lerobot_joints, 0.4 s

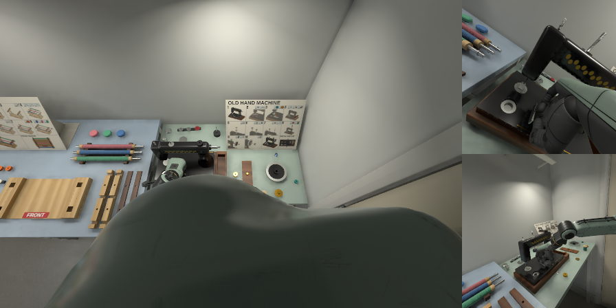R joints -23 -5 95 -32 -62 57, 534 107 72, 9 2 -100, 91 -42 7, 7, tips 22 37 128, 25 73 131, 8 54 76, -14 52 67. Torso joints 821. Base. Camera 90 -23 982, 43 -17 -88, -36 -93 0
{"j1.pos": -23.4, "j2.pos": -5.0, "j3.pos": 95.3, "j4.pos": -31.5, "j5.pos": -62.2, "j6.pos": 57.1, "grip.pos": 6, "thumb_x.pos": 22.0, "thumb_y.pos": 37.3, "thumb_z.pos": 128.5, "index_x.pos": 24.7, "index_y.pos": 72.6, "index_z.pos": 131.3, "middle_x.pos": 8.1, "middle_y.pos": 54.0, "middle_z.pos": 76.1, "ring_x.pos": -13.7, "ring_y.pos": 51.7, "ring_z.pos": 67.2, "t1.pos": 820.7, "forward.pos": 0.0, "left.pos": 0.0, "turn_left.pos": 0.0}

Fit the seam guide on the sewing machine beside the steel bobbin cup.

{"j1.pos": -23.5, "j2.pos": -4.8, "j3.pos": 93.4, "j4.pos": -32.0, "j5.pos": -60.8, "j6.pos": 58.2, "grip.pos": 0, "thumb_x.pos": 22.9, "thumb_y.pos": 44.8, "thumb_z.pos": 125.0, "index_x.pos": 25.8, "index_y.pos": 64.9, "index_z.pos": 127.4, "middle_x.pos": 8.1, "middle_y.pos": 54.1, "middle_z.pos": 76.1, "ring_x.pos": -13.7, "ring_y.pos": 51.8, "ring_z.pos": 67.1, "t1.pos": 820.8, "forward.pos": -0.1, "left.pos": 0.0, "turn_left.pos": 0.0}
